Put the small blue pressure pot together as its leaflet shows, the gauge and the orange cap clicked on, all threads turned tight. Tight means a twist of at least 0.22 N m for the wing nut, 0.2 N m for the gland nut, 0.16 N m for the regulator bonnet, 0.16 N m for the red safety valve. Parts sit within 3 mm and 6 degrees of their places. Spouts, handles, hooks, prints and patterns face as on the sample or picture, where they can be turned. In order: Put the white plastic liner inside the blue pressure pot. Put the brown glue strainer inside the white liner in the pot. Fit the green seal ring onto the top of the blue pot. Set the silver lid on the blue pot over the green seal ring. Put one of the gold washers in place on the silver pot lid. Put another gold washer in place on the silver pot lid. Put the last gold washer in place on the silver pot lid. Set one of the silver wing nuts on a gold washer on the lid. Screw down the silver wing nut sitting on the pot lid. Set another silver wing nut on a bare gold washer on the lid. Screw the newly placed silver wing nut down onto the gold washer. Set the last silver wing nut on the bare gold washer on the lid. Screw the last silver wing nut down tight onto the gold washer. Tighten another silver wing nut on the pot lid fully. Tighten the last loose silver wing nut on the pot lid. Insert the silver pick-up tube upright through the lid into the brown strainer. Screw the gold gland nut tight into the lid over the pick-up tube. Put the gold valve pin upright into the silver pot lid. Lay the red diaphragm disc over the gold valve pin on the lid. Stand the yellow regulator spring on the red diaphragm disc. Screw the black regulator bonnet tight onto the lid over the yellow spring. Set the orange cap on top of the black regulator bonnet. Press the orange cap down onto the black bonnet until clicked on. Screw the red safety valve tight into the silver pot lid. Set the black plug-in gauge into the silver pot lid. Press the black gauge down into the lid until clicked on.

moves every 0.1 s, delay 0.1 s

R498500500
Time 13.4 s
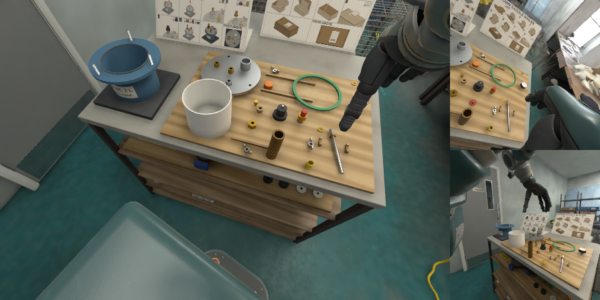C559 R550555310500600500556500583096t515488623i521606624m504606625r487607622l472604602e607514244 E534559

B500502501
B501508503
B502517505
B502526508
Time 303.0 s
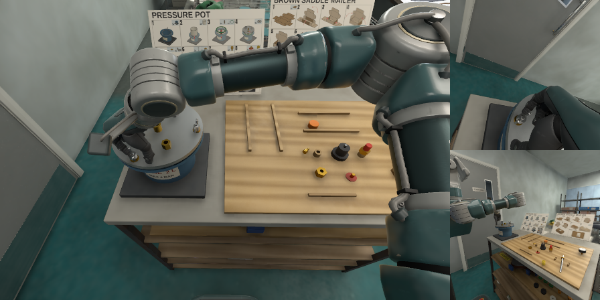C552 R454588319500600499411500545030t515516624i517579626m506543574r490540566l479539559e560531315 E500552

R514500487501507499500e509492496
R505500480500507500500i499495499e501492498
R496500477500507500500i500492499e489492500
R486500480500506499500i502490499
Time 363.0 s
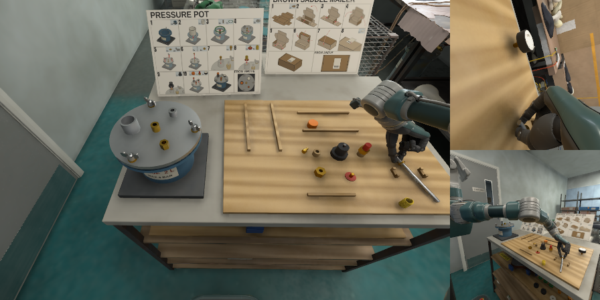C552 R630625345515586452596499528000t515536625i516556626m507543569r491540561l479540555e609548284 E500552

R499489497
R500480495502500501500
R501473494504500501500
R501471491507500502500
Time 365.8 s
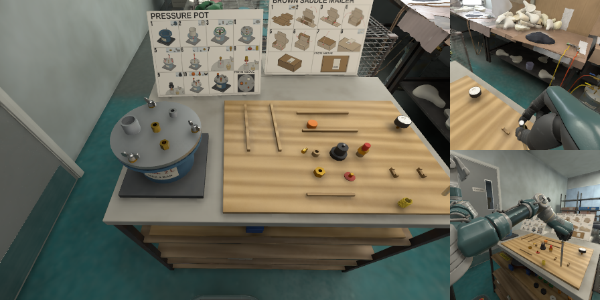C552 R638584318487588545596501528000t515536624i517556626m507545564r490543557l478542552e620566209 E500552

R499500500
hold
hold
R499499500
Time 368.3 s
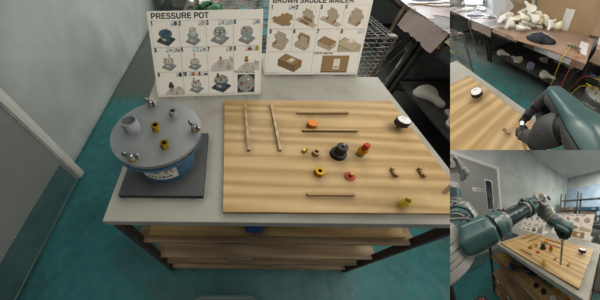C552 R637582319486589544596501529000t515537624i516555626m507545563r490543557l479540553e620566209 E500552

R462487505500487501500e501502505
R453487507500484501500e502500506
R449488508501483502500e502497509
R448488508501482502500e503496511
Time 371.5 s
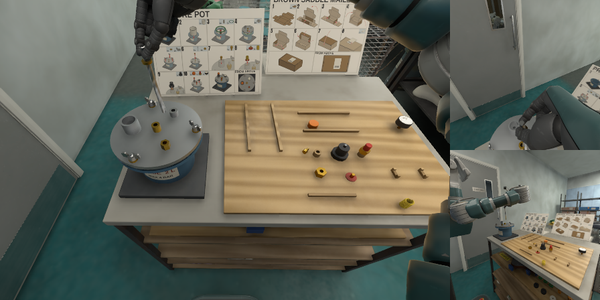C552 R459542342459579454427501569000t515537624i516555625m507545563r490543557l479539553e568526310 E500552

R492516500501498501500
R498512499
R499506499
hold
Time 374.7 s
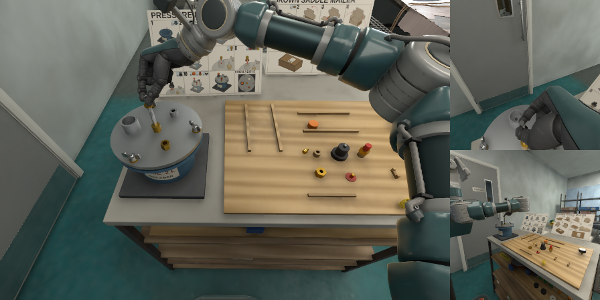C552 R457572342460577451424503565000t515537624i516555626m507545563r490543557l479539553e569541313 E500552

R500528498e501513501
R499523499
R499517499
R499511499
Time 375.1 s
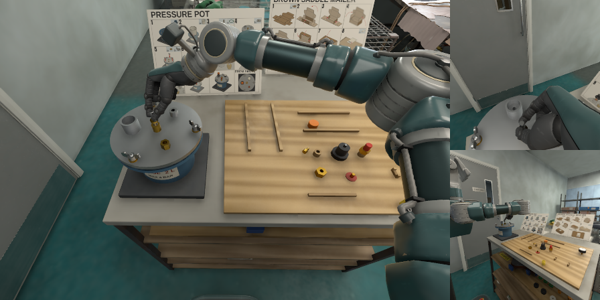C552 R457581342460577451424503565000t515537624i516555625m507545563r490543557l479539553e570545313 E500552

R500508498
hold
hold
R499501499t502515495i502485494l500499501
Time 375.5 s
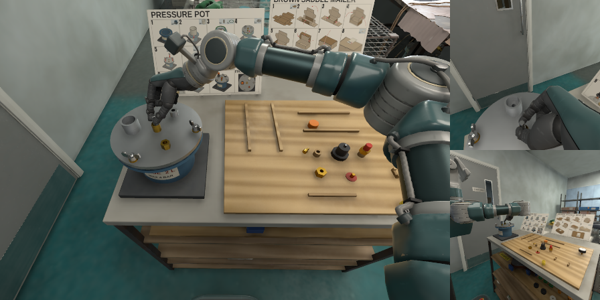C552 R457583342460577451424502565000t515537624i516555626m507545563r490543557l479539553e570546314 E500552

Rt501505498i501495498
Rt500499500i501500500l500501500
Rt500498500i500501500l500501500
Rt500498500i500501500
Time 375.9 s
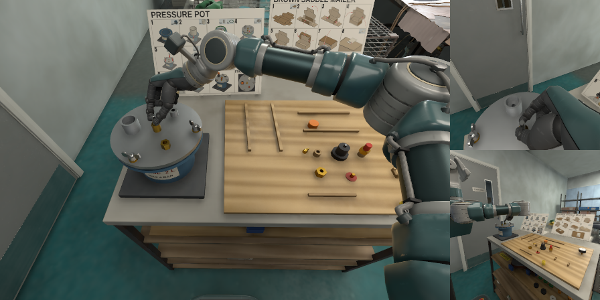C552 R457583342460577451424502565000t515536624i517557626m507545563r490543557l479539553e570546314 E500552

Rt500498500i500502500
Rt500495500i499506499m500500502r500499501l501500501
Rt500494500i499509499r500498504l501499503
Ri499506500m500499504r500499503l500499504
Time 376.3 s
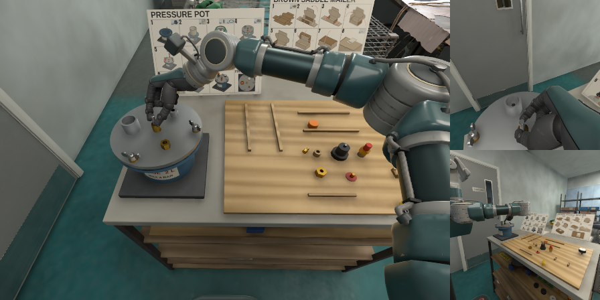C552 R457584342460577451424503565006t515532624i516561625m507545564r490542557l479540554e570547314 E500552

Rm500498508r500497504
Rr500498504l500500503
hold
Rm499500502r500500502
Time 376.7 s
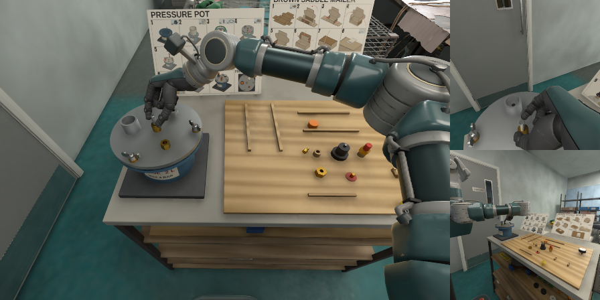C552 R457583342460577451424503565011t515528624i515566626m506543573r490539564l478539559e570546314 E500552

Rm499500502r500500502l500500501
hold
R499498498t500497500i499502500r500501501
R499491498t500492500i499507500r500501501
R501483499
R511476498501504498500
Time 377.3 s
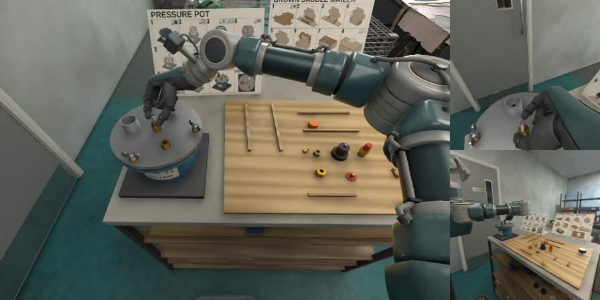C552 R457581342460577451424502565018t515524624i515570626m506543574r490540565l478539559e570545313 E500552

R522476496501508496500
R536489494502511493500e532474482
R545507493502514491500e537476477
R549515492502515491500e537480474
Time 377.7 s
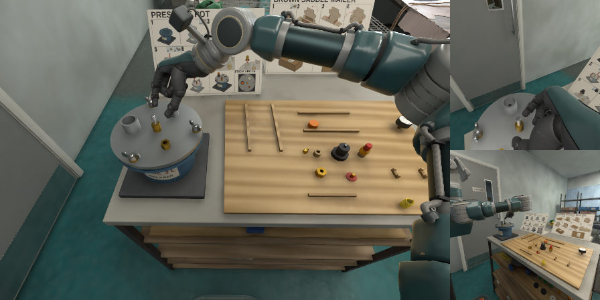C552 R469575341460582458434506575022t515521624i515573626m506543574r490540566l478539559e583534306 E500552

R549518492502515491500
R549518493502515490500
R548518493502516490500
R548518492502516490500e528494472
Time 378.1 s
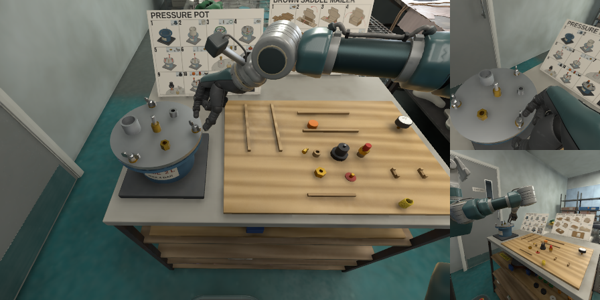C552 R491583339463588470455511589022t515521624i515573626m506543574r490540566l478539559e597529294 E500552

R548518492502515490500e525497473
R548518493502515490500e523502474
R548518493502516490500e522505474
R548518493502516491500e520507474
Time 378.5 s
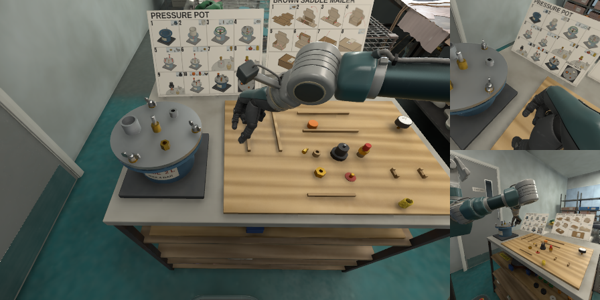C552 R513592337470594482479512597022t515521624i515573626m506543574r490540566l478539559e608530282 E500552

R548518493502515491500
R548518493502515490500
R548518493502516490500
R548519494502516490500
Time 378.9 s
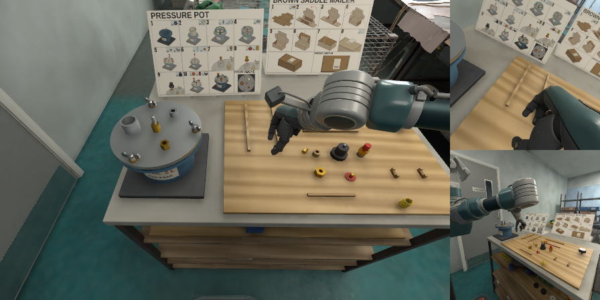C552 R535600335480598491504510599022t515521624i515573626m506543574r490540566l478539559e616535271 E500552

R548519494502515490500
R548518493502515490500
R546519493502515490500
R538522495501513491500
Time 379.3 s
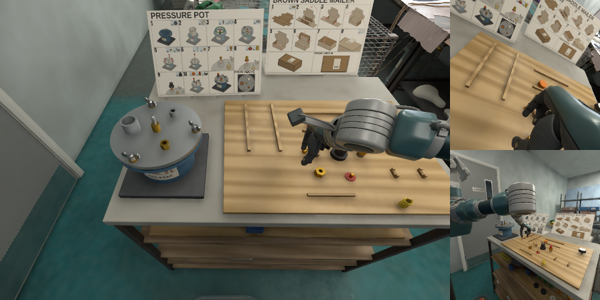C552 R555607334491600497525505597022t515521624i515573626m506543574r490540566l478539559e620540263 E500552

R528525496501510494500
R515521498501505496500e502513496
R505515498e501510498
R499508499
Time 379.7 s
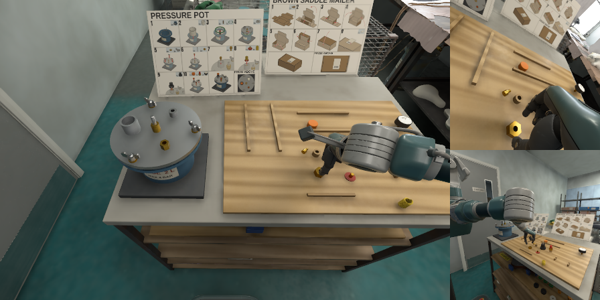C552 R568617332499600500540500592022t515521624i515573626m506543574r490540566l478539559e622546259 E500552

R498502500500500500500
hold
R499499499
hold
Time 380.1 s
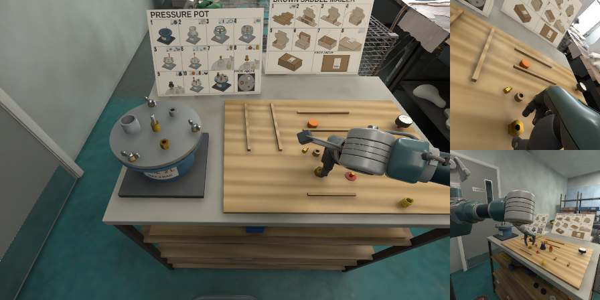C552 R568618332500600500540501592022t515521624i515573626m506543574r490540566l478539559e622546260 E500552

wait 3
R500506499
R500512499
R500514499
R500512499500500499500
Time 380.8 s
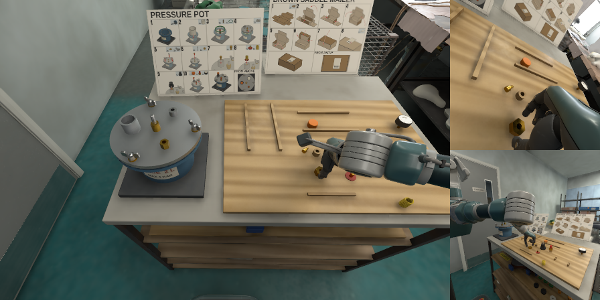C552 R568621332500600500540501592022t515521624i515573626m506543574r490540566l478539559e622547260 E500552

R500507499
hold
hold
hold
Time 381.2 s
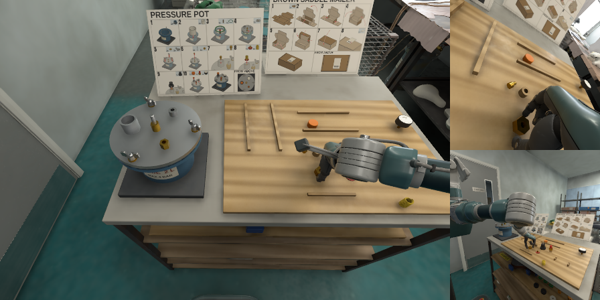C552 R569624332500600499540500592022t515521624i515573626m506543574r490540566l478539559e621547261 E500552

hold
hold
R499498500
hold
R499499500
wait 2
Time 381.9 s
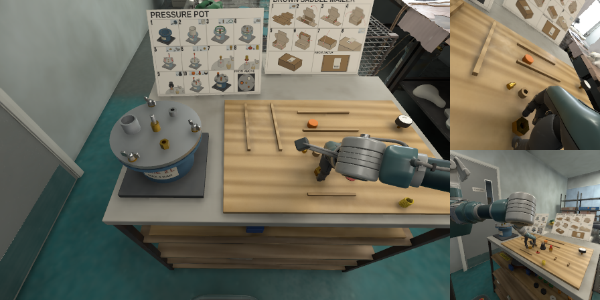C552 R569624333500600499540500592022t515521624i515573626m506543574r490540566l478539559e621547261 E500552

Rt500503500i500495499
Rt500505500i500493499
Rt500505500i500494500
Rt500504500i500496500
Rt500504500i500496500
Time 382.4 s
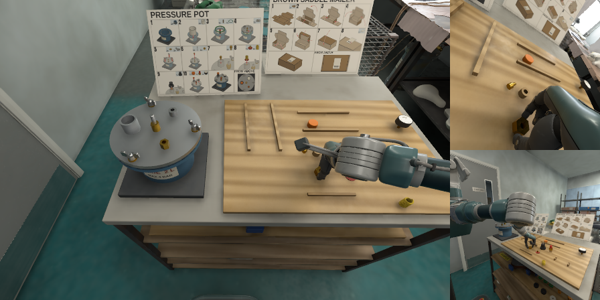C552 R569624333500600499540500592015t515525624i515567625m506543574r490540566l478539559e621547261 E500552

Rt500504500i500495500
Rt500499500i500499500
Rt501510497i502490497m500500499r500500499l501501499
Rt502521494i503480493m500500497r500500497l501501498
Rt503528490i504474489l501501497
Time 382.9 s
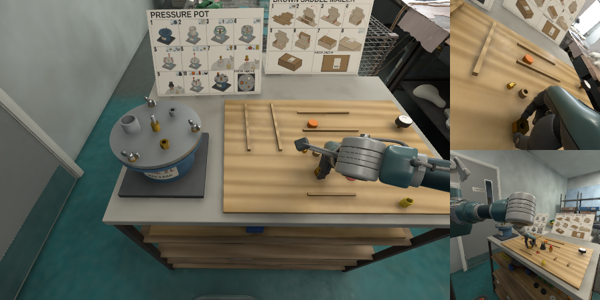C552 R569624333500600499540500592011t515528624i516564625m506543574r490540565l479539559e621547261 E500552

Rm500500497r500500497
Rt503528490i505473489m500500497r500500497l500500498
Rm500500497r500500497l500500498
Rm500500497r500500497l500500498
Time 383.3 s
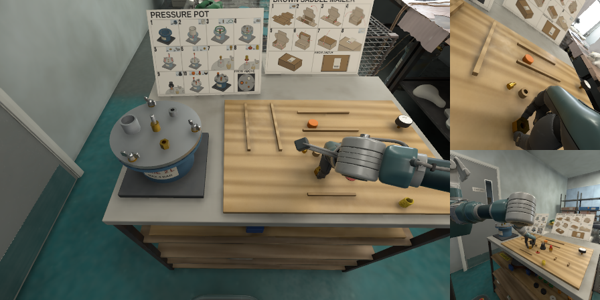C552 R569624333500600499540500592010t515529624i515563625m506543570r490540561l479540556e621547261 E500552

hold
R499498499m500500497r500501497l500501498
R499491499
R496482499501499500500m500500497l500501498
R485474500501495500500r499501499l500501498
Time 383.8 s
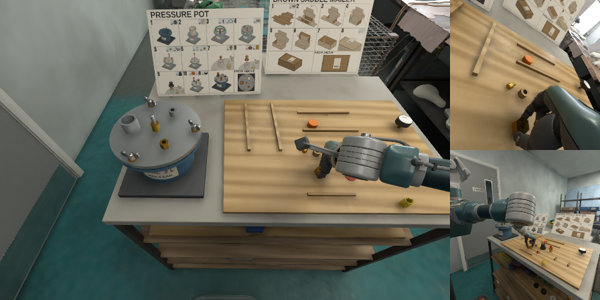C552 R568621333501600500539500592009t515529624i515563625m506544566r491541557l479541553e622547260 E500552

R473470502500490500500
R462472504499485500500m500501499r499501499
R455476504500482500500e489485523
R453478504500481500500
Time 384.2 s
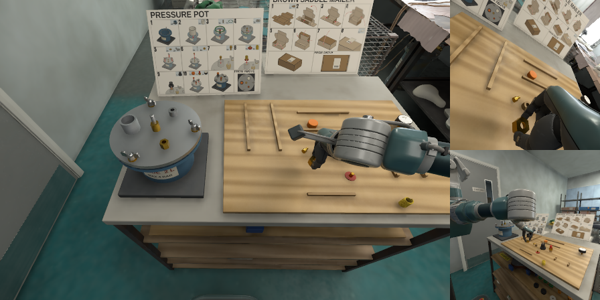C552 R558611334500600500526500596010t515529624i515563625m506544564r490542557l478542551e620544264 E500552

R452478503500481500500m500501499r500501499
R452479503500481500500
R453479503500481500500
R453478504500481501500e480482524
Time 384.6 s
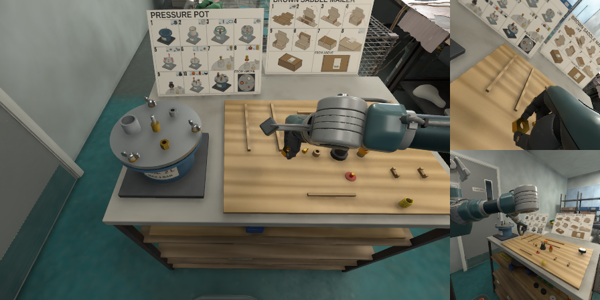C552 R536601335501600500494500600010t515529624i515563625m506545563r490542556l478542551e611536279 E500552

R453478504500481501500
R453478504501481500500
R453479504501481500500
R453478504500481501500e474486521
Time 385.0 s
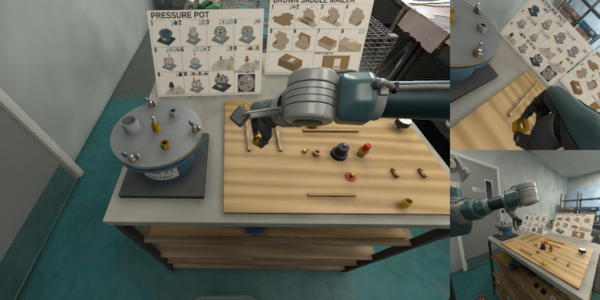C552 R518593337501600500469500595010t515529624i515563625m506545562r490543556l478542551e604530288 E500552

R453478503500481501500e474485519
R453479503500481500500e473487519
R452479504500481500500e470491520
R453478504501481501500e470493518
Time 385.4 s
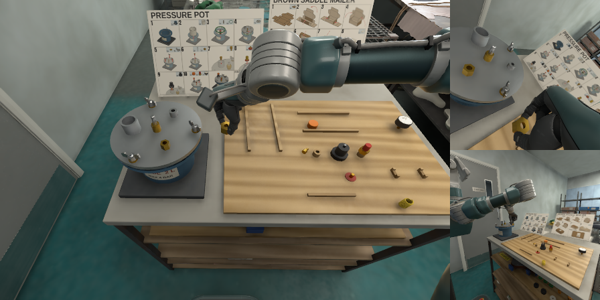C552 R495583339501600500441501580010t515529624i515563625m506545562r490543556l478542551e588522299 E500552

R453479503501481501500
R453479503500481500500
R453479504500481500500
R453480504501481500500
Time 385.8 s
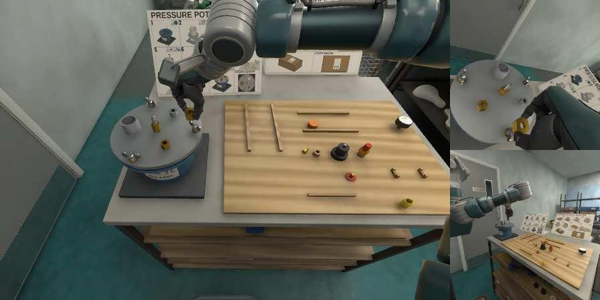C552 R477575341501600500422501563010t515529624i515563625m506545562r490543556l478542551e577521305 E500552

R456484504501482500500e463504515
R464499502500485501500e470507512
R475513501500490501500e480513510
R487519500500495500500
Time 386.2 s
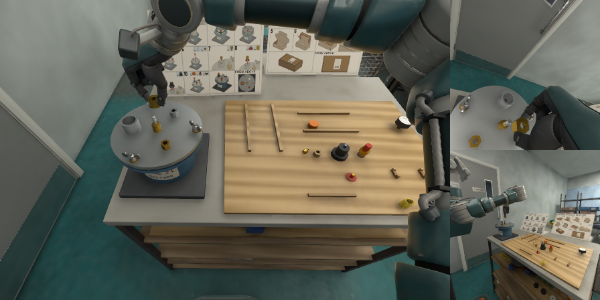C552 R458571342501600500408501539010t515529624i515563625m506545562r490543556l478542551e560524312 E500552

R496516500
R500509499
R500502499501500501500
R499500499
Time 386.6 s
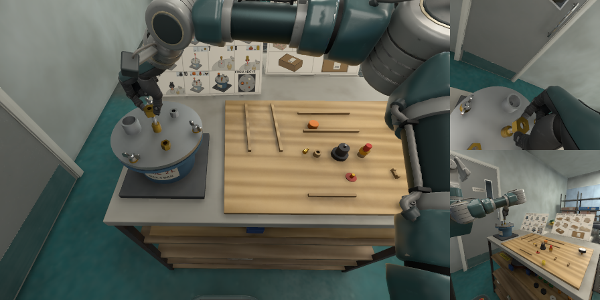C552 R456576342501600500407501536010t515529624i515563625m506545562r490543556l478542551e559527313 E500552

hold
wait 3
R499500498
hold
hold
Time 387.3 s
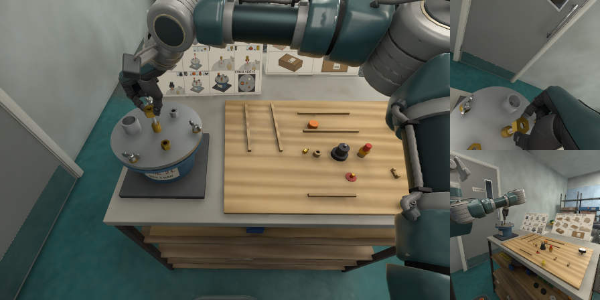C552 R456577342500600500407500536010t515529624i515563625m506545562r490543556l478542551e560527313 E500552

hold
R500504498
R500508498
R500510498
R500509498
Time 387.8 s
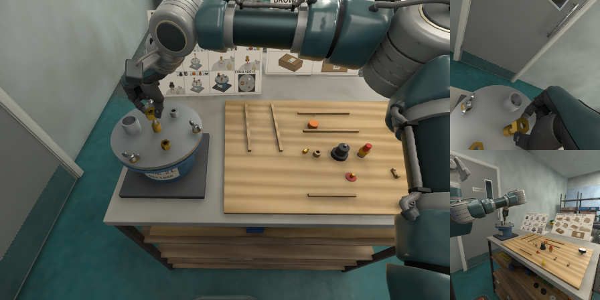C552 R456579342500600500407500536010t515529624i515563625m506545562r490543556l478542551e560528313 E500552

R499508498
R499506498
R499504499
R499501499
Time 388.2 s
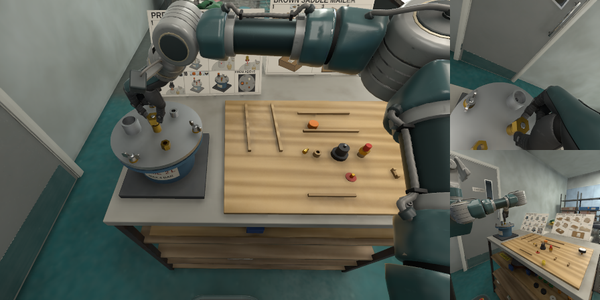C552 R457582342500600500407500536010t515529624i515563625m506545562r490543556l478542551e560529314 E500552

hold
hold
R499503499
R499507499
R499508499
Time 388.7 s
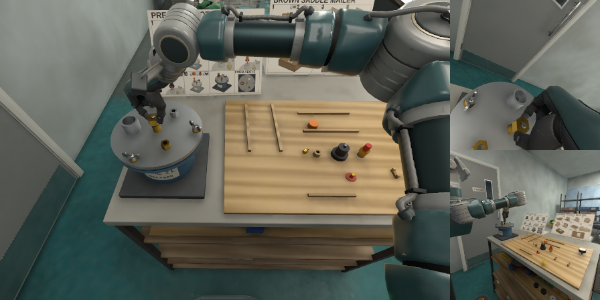C552 R457584342500600501407500536010t515529624i516563625m506545562r490543556l478542551e560530314 E500552

R499506499
R499505498
R499505498
hold
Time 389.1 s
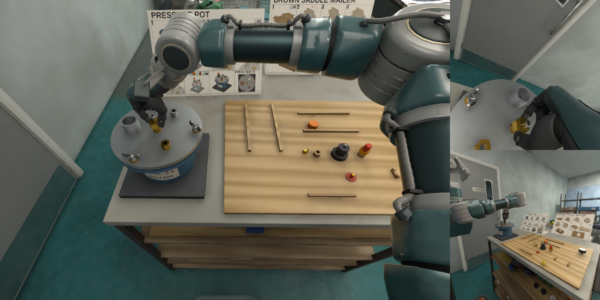C552 R457586342500600500407500536010t515529624i516563625m506545562r490543556l478542551e560531314 E500552

R499501499500500499500
hold
hold
R505499502t502521493i503480493
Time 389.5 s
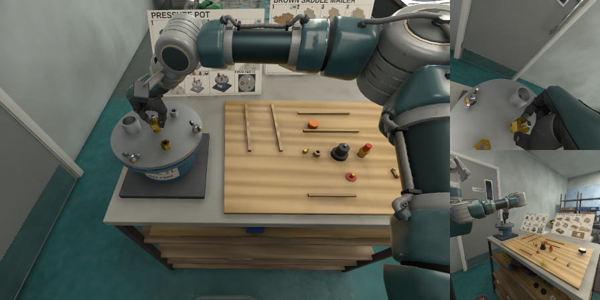C552 R456586342501600500407500536010t515529624i515564625m506545562r490543556l478542551e560531315 E500552

R511498505499500500500t501507498i501493498e508499498
R517497505t499499500i500499500e512500497
R521498503500501499500t498496500i500499499e515500496
R520499495i501496499
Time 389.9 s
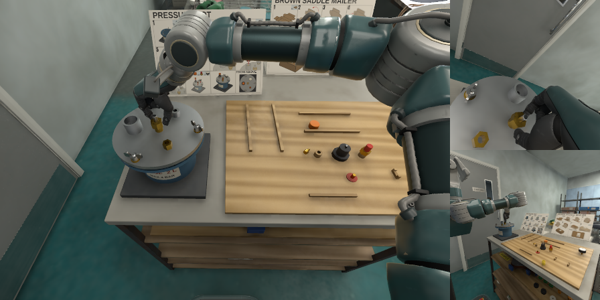C552 R461586344501600500407501536011t516531624i514571626m506545562r490543556l478542551e564531314 E500552

R515499487t499495501i501496499
R509499483t500493500i502500499m500499502r500499501l500499501
R503500482t500489500i501509499m500499505r500497503
R496500484i501512500m500499506r500498506l501498505
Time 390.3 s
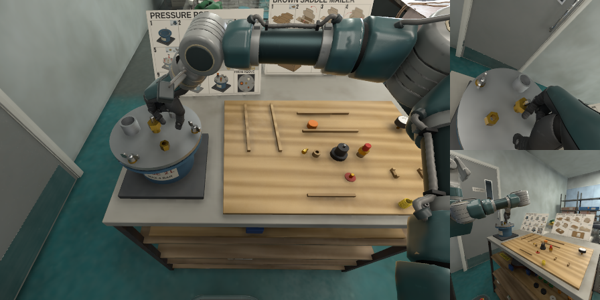C552 R467586339501600500407501537018t515524624i515569625m506545564r490542556l478541551e569531311 E500552

R492500487i501512500m500500506r500499504l501499504
R488500492i500511500m500500506r500500503l501498504
R485500498i500511500m500500505r500501504l500500504
R485500504i499510501r500500504l500500504
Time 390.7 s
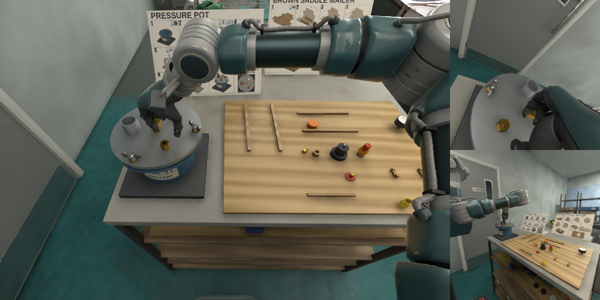C552 R464586335501600499407501536028t515516624i516575624m506544572r490540562l479539556e568530312 E500552

R487500509500500500500i498508501m500500502r500501503
R493500512r500500502
R499500513i499498500e497501501
R504500511i500494500
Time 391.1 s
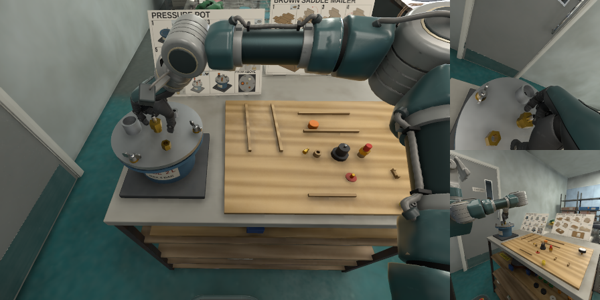C552 R460586340501600499407501536033t515516624i515584625m506544574r490540566l478539559e563530313 E500552

R507499508i500493500
R511500504i500493500
R513500501i501493500
R512500495i501492500
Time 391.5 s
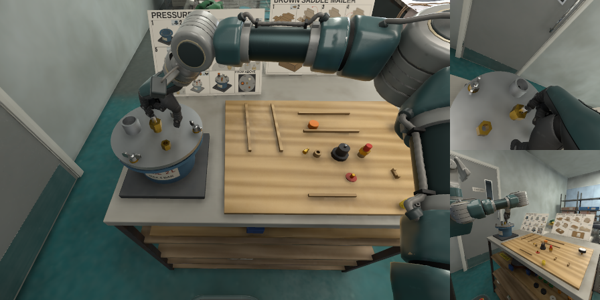C552 R464586343501600499407501536032t515516624i514582625m506544574r490540566l478539559e566531313 E500552

R510500489i501491500
R505500484
R500501482i502494499
R493501483
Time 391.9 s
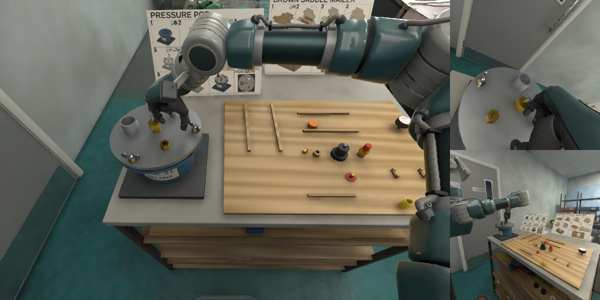C552 R467585338501600500407501537027t515516624i515573625m506544574r490540566l478539559e570531311 E500552

R489501487i502501500
R487500493i500504500
R486500498i499505501
R486500503i499507501e486499504
